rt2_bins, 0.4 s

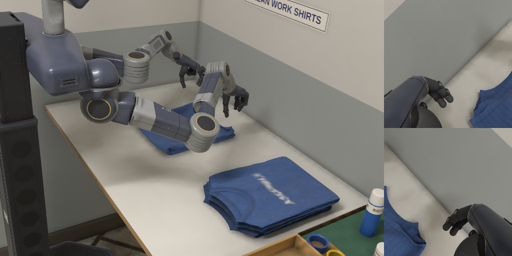R 654 -114 931, 9 3 -100, 96 25 9, 49, tips 15 15 125, 24 79 126, 6 79 125, -10 40 66, -21 39 59. L 654 168 931, 9 -2 -100, -97 24 -10, 50, tips 15 -15 124, 24 -79 126, 6 -79 126, -10 -40 66, -21 -39 59. Base. Camera -381 -1313 1692, 51 72 -47, 83 -55 7

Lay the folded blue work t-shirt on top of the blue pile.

0 137 134 121 126 136 125 74 128 126 128 128 130 128 128 130 128 128 128 128 128 128 128 136 120 121 131 135 128 68 128 130 128 128 126 128 128 126 128 128 128 128 128 128 128 128 128 128
